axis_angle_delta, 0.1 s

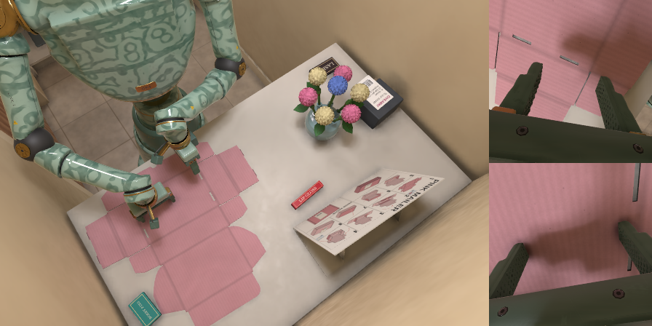R 440 -97 15, 2 1 -100, 27 -96 0, 100. L 362 46 96, 20 3 -98, -93 -30 -20, 60. Base. Camera 797 80 1148, -34 11 -94, 34 94 -1

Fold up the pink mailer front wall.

right position: -1.4 -0.3 -0.7; rotation: -0.23 0.97 0.12 1.1; gripper: 10.0
left position: 0.0 0.0 0.0
base: 0.0 0.0 0.0
